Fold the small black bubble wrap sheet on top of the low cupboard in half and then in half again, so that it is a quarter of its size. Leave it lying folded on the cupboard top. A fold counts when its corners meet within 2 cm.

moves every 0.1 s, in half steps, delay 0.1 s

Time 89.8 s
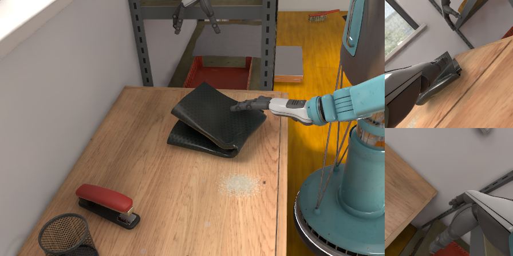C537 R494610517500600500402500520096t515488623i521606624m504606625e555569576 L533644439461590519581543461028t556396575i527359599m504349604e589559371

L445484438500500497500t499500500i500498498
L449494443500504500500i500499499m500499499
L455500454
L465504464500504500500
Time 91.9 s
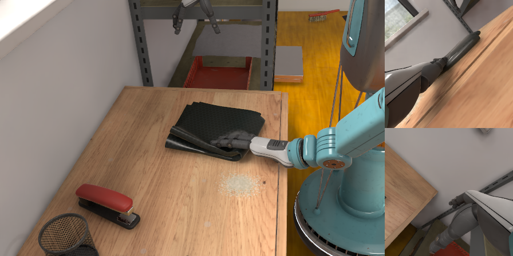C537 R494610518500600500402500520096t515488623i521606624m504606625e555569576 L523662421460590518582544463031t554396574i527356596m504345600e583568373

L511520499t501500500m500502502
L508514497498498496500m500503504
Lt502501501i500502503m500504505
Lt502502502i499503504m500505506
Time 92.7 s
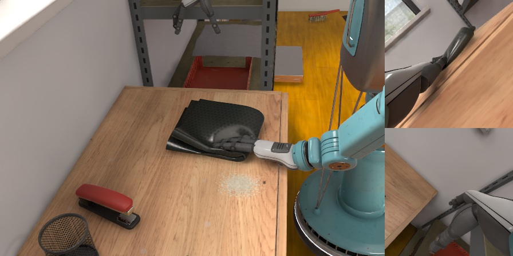C537 R494610518500600500402500520096t515488623i521606624m504606625e555569576 L524662421459590518582544465031t555395574i527355595m504345600e582569374

Lt503502502i499505505m500507507
Lt502502502i499505505m500507507
Lt502502502
Lm500506507
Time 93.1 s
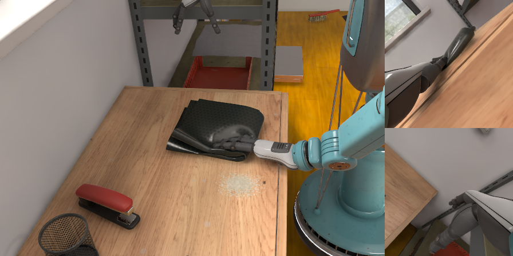C537 R494610518500600500402500520096t515488623i521606624m504606625e555569576 L524662421459589518582545465030t556396574i527356596m504346601e582569374

Lt502502502i499504505
Lm500507508
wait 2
Li499505505
hold
L505508497
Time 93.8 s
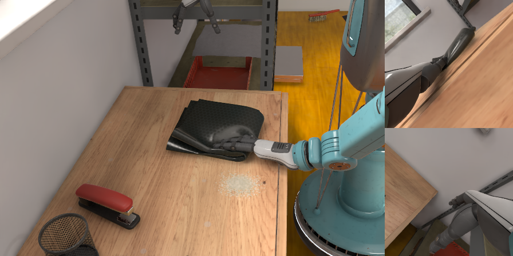C537 R494610518500600500402500520096t515488623i521606624m504606625e555569576 L524662421459589518582545465030t556396575i527357597m504346602e582569374

L505496497
L504480498
L504460498497500495500t501501501
L501446498497500495500i499501501
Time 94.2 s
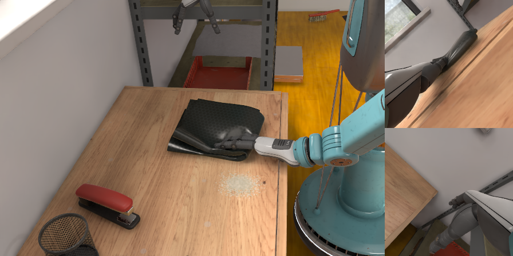C537 R494610517500600500402500520096t515488623i521606624m504606625e555569576 L525658421461590517583543464027t557398576i526361601m504351607e585565372

L500438500t499499499i500497497m500499499
L500442500t498498498i501496496m500495495
L500452500m500495494
Re500500500 L499466502m500496496e525482495
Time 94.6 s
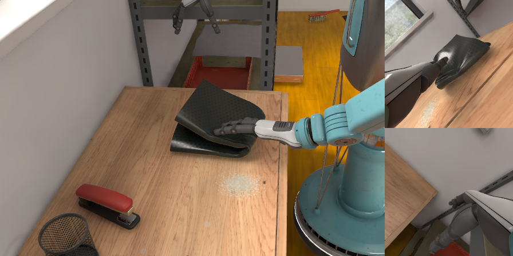C537 R494610517500600500402500520096t515488623i521606624m504606625e555569576 L525646421462591516584541464029t556396574i527357598m504348604e592556370

L499484502m500498498
hold
hold
L500500500
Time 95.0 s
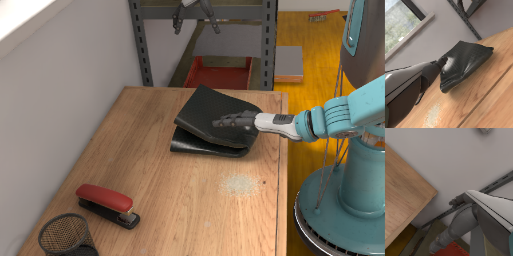C537 R494610517500600500402500520096t515488623i521606624m504606625e555569576 L525644421462591516584541464029t556396574i527357597m504346602e594555370

hold
hold
hold
hold
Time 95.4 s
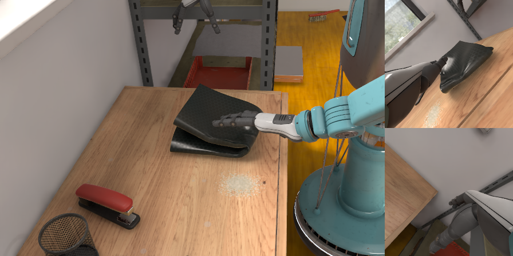C537 R494610517500600500402500520096t515488623i521606624m504606625e555569576 L525644421462591516584541464029t556396574i527357597m504346602e594555370

hold
hold
hold
hold
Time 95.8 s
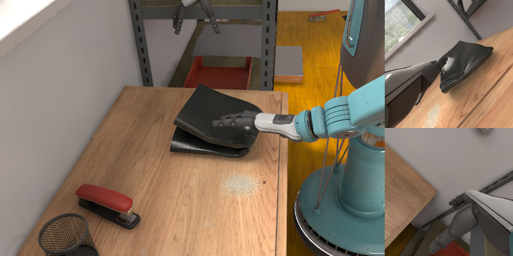C537 R494610517500600500402500520096t515488623i521606624m504606625e555569576 L525644421462591516584541464029t556396574i527357597m504346602e594555370

L482488506
L463476513
L446472523501498498500
L435476526501496498500
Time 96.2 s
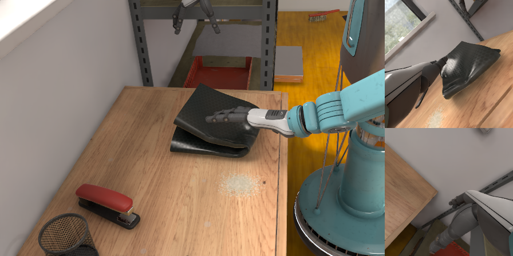C537 R494610517500600500402500520096t515488623i521606624m504606625e555569576 L516640424463591516584541465029t556396574i527357597m504346602e592556370

L427484530500494500500
L426496534
L434512531499496502500
L445526521500496500500
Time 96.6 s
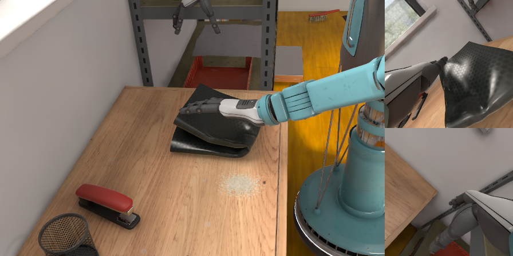C537 R494610517500600500402500520096t515488623i521606624m504606625e555569576 L503639430462591515585541467029t556396574i527357597m504346602e582562373

L467546511500496500500
L486560501500496500500
L498562496500494500500
L500552494500492500500
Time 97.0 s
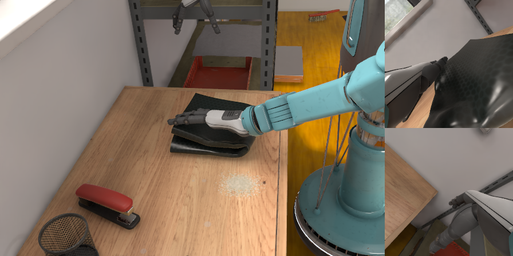C537 R494610517500600500402500520096t515488623i521606624m504606625e555569576 L498650431462591514586540470029t556396574i527357597m504346602e575570376

L501538496499492502500
L501524496499494502500
L501512496
L501504498
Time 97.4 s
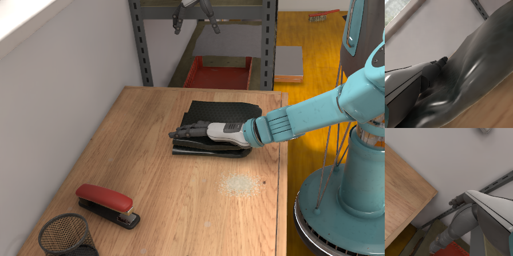C537 R494610517500600500402500520096t515488623i521606624m504606625e555569576 L499656430461591512587541473029t556396574i527357597m504346602e574573378

hold
hold
hold
hold
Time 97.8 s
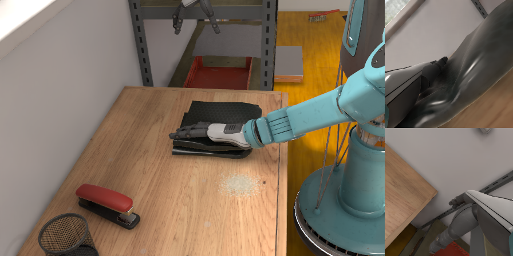C537 R494610517500600500402500520096t515488623i521606624m504606625e555569576 L499656430461591512587541473029t556396574i527357597m504346602e574573378

L502512494502492504500
L506522487504486511500e494516508
L509528487502486507500
L509524487500488500500
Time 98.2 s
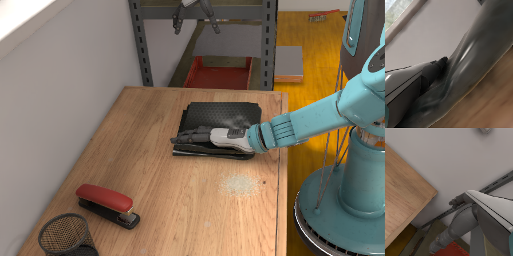C537 R494610517500600500402500520096t515488623i521606624m504606625e555569576 L499660428456589510587545480029t556396574i527357597m504346602e573576379

L509524489498492490500
L508520494496496489500
L505516497498498490500
hold
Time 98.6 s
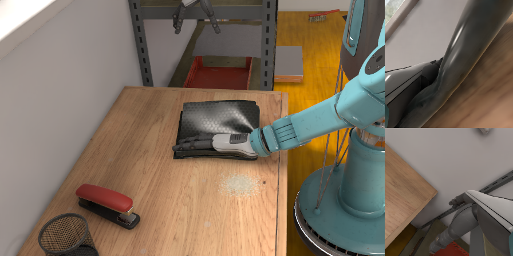C537 R494610518500600500402500520096t515488623i521606624m504606625e555569576 L501662427460591507590541484031t556395573i527355594m505345600e573576379

Lt500501502m500502502
Li499503504m500503503
hold
Lt501502502i499504505m499503503
L503504497
L503490497t500502502i498505505m499503503
